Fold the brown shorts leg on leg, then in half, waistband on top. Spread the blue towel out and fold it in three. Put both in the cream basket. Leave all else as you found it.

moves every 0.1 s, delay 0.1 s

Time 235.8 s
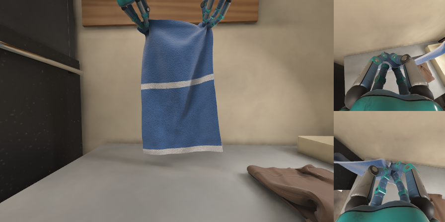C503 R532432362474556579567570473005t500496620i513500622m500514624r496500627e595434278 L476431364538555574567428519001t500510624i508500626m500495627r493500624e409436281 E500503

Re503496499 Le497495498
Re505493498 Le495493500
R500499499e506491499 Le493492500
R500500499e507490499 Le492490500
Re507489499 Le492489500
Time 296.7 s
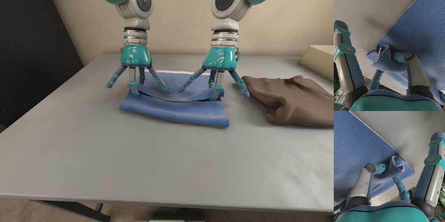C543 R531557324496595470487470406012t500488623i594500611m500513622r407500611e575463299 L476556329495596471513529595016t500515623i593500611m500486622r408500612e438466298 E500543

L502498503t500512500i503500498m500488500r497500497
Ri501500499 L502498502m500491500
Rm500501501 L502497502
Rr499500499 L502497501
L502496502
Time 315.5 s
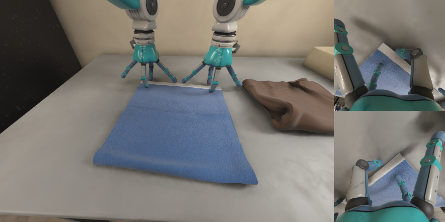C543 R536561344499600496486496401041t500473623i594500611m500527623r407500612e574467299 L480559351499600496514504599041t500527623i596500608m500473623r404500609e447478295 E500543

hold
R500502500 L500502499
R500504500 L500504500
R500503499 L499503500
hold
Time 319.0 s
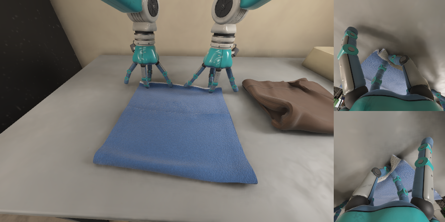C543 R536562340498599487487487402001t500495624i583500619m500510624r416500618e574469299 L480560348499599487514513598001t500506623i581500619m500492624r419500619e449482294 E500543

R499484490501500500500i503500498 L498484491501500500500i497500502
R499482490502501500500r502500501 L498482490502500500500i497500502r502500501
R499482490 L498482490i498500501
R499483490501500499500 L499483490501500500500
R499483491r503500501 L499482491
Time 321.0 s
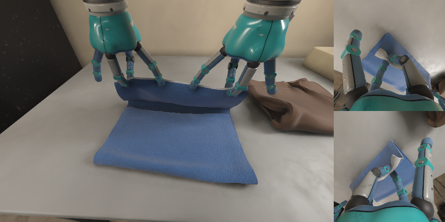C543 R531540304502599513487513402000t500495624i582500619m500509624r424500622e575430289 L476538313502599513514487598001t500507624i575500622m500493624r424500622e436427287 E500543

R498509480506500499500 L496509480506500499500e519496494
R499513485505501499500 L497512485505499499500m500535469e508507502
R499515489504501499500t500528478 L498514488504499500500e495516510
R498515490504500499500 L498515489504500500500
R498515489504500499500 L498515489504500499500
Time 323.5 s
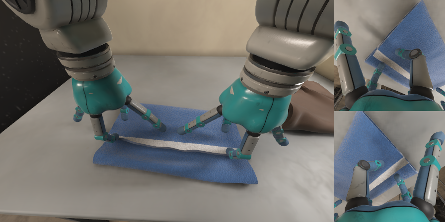C543 R528555284500600503486503401039t500474623i593500611m500526623r407500611e569443295 L472553292501600503514497599039t500527623i594500611m500474622r406500610e433439293 E500543

R498501485489500501500t500501500i502500498m500499500r498500498 L499502486490500501500m500501500r499500499
R498500485490500502500i502500498r497500497 L499500485490500501500m500501500
R498499485492500502500i504500496 L497499484491500501500
R498498484494500501500 L497498484494500501500
R498497483496500500500 L498497484497500501500
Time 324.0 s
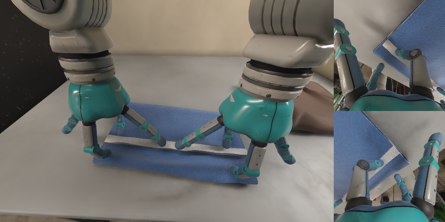C543 R526556276497599484487483402038t500474623i592500612m500526623r406500611e572446296 L471554283498599483514517598039t500526623i596500608m500474623r404500608e427445295 E500543

R498497484 L498495484
R499498485 L498494485499500500500
R499496486e491496499 L498494486
R498493486 L498493486
R498487488 L498489488
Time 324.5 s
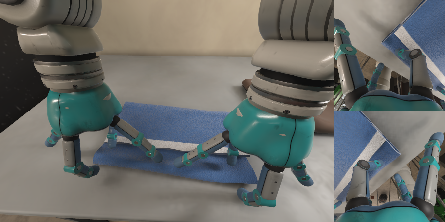C543 R526555267497598480487480403038t500474623i592500612m500526623r406500611e569446296 L470552275497598480513520597038t500526623i596500608m500474623r404500608e427443295 E500543

R499481490 L499483490
R500474493 L499475493
R500471496 L500472496
R500481497 L500481498
hold
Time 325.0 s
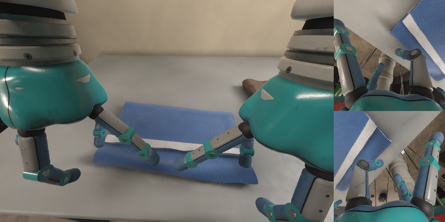C543 R525544263497598480487480403038t500474623i592500612m500526623r406500611e571437293 L470542271497598480513520597038t500526623i596500608m500474623r404500608e425435291 E500543

R500499500
L500499500
E498499
E483493
E456483
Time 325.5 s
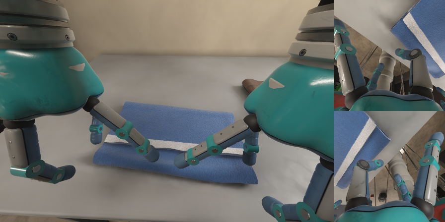C543 R525542263497598480487480403038t500474623i592500612m500526623r406500611e571436293 L470541271497598480513520597038t500526623i596500608m500474623r404500608e424434291 E500543

E423469
E392457
E372449
E364446
E370448
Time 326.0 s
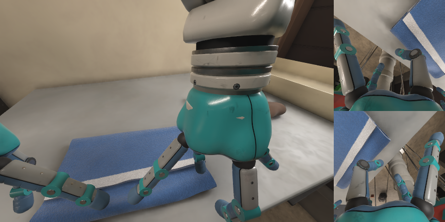C533 R508546270506598481528480406038t500474623i592500612m500526623r406500611e538440316 L455544254506598481472520594038t500526623i596500608m500474623r404500608e405438254 E476533

E390456
E421468
hold
hold
hold
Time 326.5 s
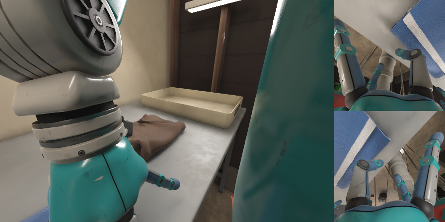C521 R484551269515598487573480435038t500474623i592500612m500526623r406500611e485445324 L447550227515598487427520565038t500526623i596500608m500474623r404500608e405443201 E444521

hold
hold
hold
hold
E505502
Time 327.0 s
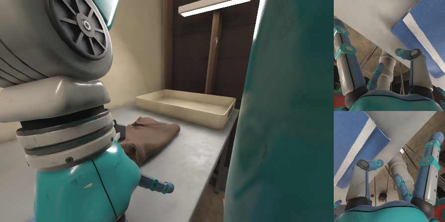C520 R483551269515598487575480437038t500474623i592500612m500526623r406500611e483445324 L447550226515598487426520564038t500526623i596500608m500474623r404500608e405443199 E443520

E523510
E554522
E587535
E615546
E632553
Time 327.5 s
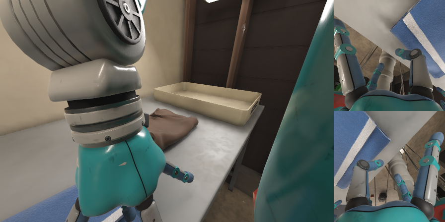C525 R491550271512598484561480424038t500474623i592500612m500526623r406500611e501444325 L448548236513598484439520577038t500526623i596500608m500474623r404500608e402441217 E454524

E636554
E625550
E602540
E568527
hold
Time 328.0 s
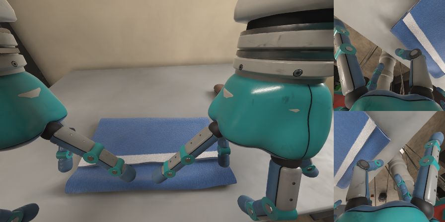C540 R520543266500598480499480402038t500474623i592500612m500526623r406500611e563437301 L465542267500598480501520598038t500526623i596500608m500474623r404500608e417435281 E493540

hold
hold
hold
hold
hold
R500499500500499500500t500499500m500501500 L500499500501501500500t500501500m500499500
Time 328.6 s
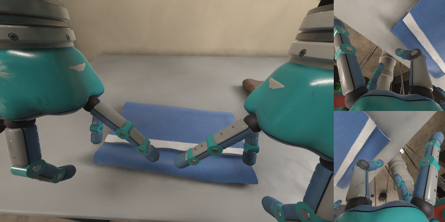C543 R525542263497598480487480403038t500474623i592500612m500526623r406500611e571436293 L470541271497598480514520597038t500526623i596500608m500474623r404500608e424434291 E500543

R501500504501493501500t500492500m500508500 L500500504501507499500t500508500m500492500
R502500509503486502500e501498500 L500501509502514497500
R503501511504483502500e501498500 L500501511502516496500
R503501511503483502500e502500500 L500501510502517497500
R504501510503483502500e504500500 L501502510503517497500
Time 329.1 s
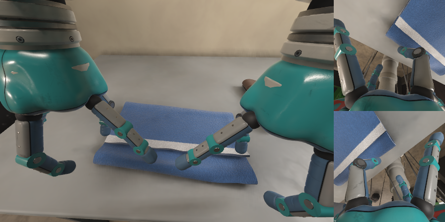C543 R526543266498599483504483401052t500467623i592500612m500532623r406500611e572436293 L470542274498598483531517594052t500533623i596500608m500467623r404500608e423436291 E500543

R504501510503483503500e503500499 L501501511503517497500
R503502510503484503500i502500498e504500500 L500501511502517497500
R503501511504484502500 L500501510502516496500
R503501511504483502500i504500496 L500501511503516496500
R503501511503483502500 L500501511503517497500
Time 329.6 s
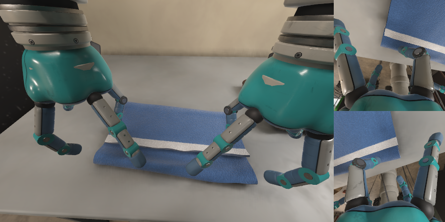C543 R528545273498599488536490407054t500466623i592500613m500533623r406500611e574436292 L470543281499599488560511579054t500534623i596500608m500466623r404500608e421438292 E500543

R503501510503483502500 L501502510502517497500
R503501510503483503500 L501502510502517497500
R503502510503484503500 L500501511503517496500e496502500
R504502510503484502500 L500501511503516496500
R504501511504483502500e503499499 L500501510502516497500
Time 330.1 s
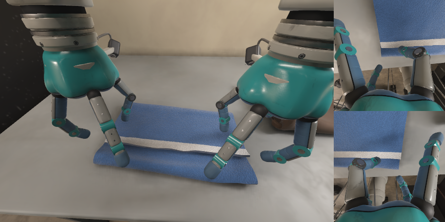C543 R529546279497600493564497423054t500466623i592500612m500533623r406500610e577437292 L470544287502600493583503556054t500534623i596500608m500466623r404500608e418440293 E500543

R503501511504483503500e503498499 L500501510502517497500
R503501511503483503500 L500501511503517497500
R503501510503484502500 L500502511503517496500
R504501510503484502500 L500502511502516496500
R503501511503483502500 L500501510502516497500
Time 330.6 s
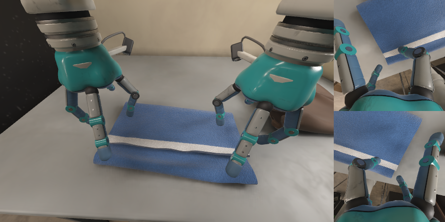C543 R531548285493600498585505448054t500466623i592500612m500533623r406500610e579437292 L470546294506600496596495527054t500534623i596500608m500466623r404500608e415442293 E500543

R503501511504483503500 L500501510503517497500
R503501510504483503500e510504499 L500501511503517497500
R503501511503483502500e514508500 L500501511502517497500
R503501510503485502500 L500501510502516497500
R502500506502491502500 L501500506502509498500
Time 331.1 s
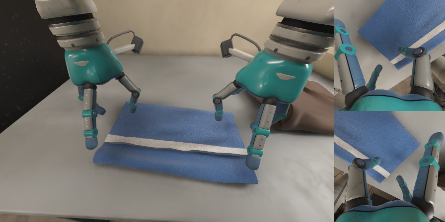C543 R533549292489599501597511478054t500466623i592500612m500533623r406500610e584439292 L470547300511599498599489495054t500534623i596500608m500466623r404500608e411446293 E500543

R501499501 L500500501501503499500
hold
hold
R500505499 L500505499
R499511499 L501511498
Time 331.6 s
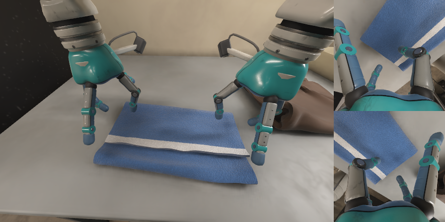C543 R534549294487599502598513486054t500466623i592500612m500533623r406500610e586440291 L470548302512599498598487486054t500534623i596500608m500466623r404500608e410447293 E500543

R499514499 L501513498
R499514499 L500513499
R500514498 L500514499
R500513499 L500513499e506509503
R500509500 L500510499e504505502
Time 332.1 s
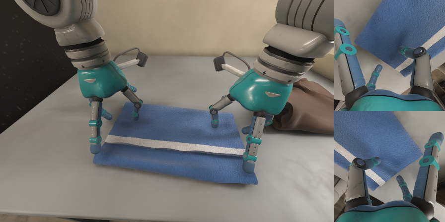C543 R533557293487599502598513486054t500466623i592500612m500533623r406500610e585447294 L470555302512599498598488486054t500534623i596500608m500466623r404500608e412452295 E500543

R500506499 L500506499
R500504499 L500504499
R500504499 L500503499
L500502499
hold
